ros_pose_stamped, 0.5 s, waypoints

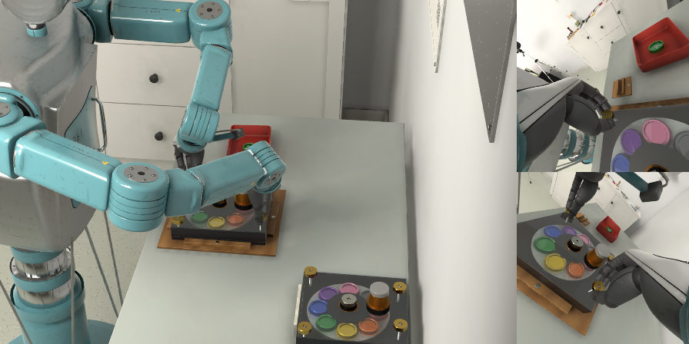R 520 -49 59, 0 -1 -100, -1 100 -1, 17, tips 15 32 124, 24 64 125, 6 64 124. L 350 77 60, 0 0 -100, 57 -82 0, 16, tips 16 -31 124, 24 -62 125, 7 -63 125. Base. Camera 690 -1465 1150, -10 82 -57, 99 12 -1
right_pose: {position: {x: 0.5203, y: -0.0491, z: 0.0590}, orientation: {x: 0.005, y: -1.000, z: 0.004, w: 0.002}}
right_gripper: {position: 0.0173}
right_thumb: {thumb_x: 0.0155, thumb_y: 0.0315, thumb_z: 0.1237}
right_index: {index_x: 0.0237, index_y: 0.0641, index_z: 0.1250}
right_middle: {middle_x: 0.0064, middle_y: 0.0636, middle_z: 0.1245}
left_pose: {position: {x: 0.3504, y: 0.0775, z: 0.0596}, orientation: {x: -0.955, y: -0.296, z: -0.003, w: 0.001}}
left_gripper: {position: 0.0161}
left_thumb: {thumb_x: 0.0159, thumb_y: -0.0312, thumb_z: 0.1238}
left_index: {index_x: 0.0239, index_y: -0.0617, index_z: 0.1247}
left_middle: {middle_x: 0.0066, middle_y: -0.0627, middle_z: 0.1248}
base: {forward: 0.0000, left: 0.0000, turn_left: 0.000}

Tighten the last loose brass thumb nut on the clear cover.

right_pose: {position: {x: 0.5205, y: -0.0494, z: 0.0585}, orientation: {x: -0.177, y: -0.984, z: 0.004, w: 0.001}}
right_gripper: {position: 0.0009}
right_thumb: {thumb_x: 0.0164, thumb_y: 0.0469, thumb_z: 0.1185}
right_index: {index_x: 0.0225, index_y: 0.0559, index_z: 0.1229}
right_middle: {middle_x: 0.0055, middle_y: 0.0554, middle_z: 0.1213}
left_pose: {position: {x: 0.3499, y: 0.0780, z: 0.0605}, orientation: {x: -0.885, y: -0.466, z: -0.005, w: 0.001}}
left_gripper: {position: 0.0227}
left_thumb: {thumb_x: 0.0160, thumb_y: -0.0286, thumb_z: 0.1239}
left_index: {index_x: 0.0232, index_y: -0.0658, index_z: 0.1245}
left_middle: {middle_x: 0.0066, middle_y: -0.0669, middle_z: 0.1248}
base: {forward: -0.0001, left: 0.0000, turn_left: 0.000}
